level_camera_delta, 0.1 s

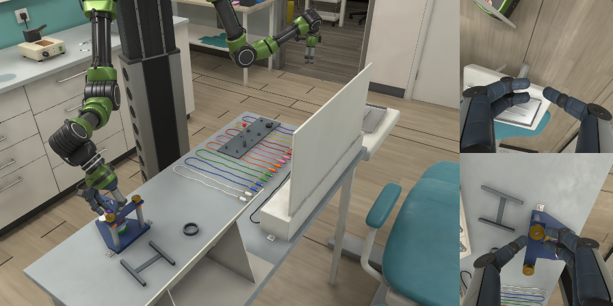R -365 755 861, 0 100 0, -95 0 33, 25, tips 0 -22 144, 12 22 146, -12 19 145. L 371 727 1881, 0 100 0, 34 0 94, 17, tips 0 18 130, 12 -17 131, -12 -16 130. Base. Camera 909, -2 55 83, 100 3 0

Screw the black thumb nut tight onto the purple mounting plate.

R516471522500498500507t500497500i500501500m500506501 L500500500500500500499t500499500i500500500m500500500 B500500500
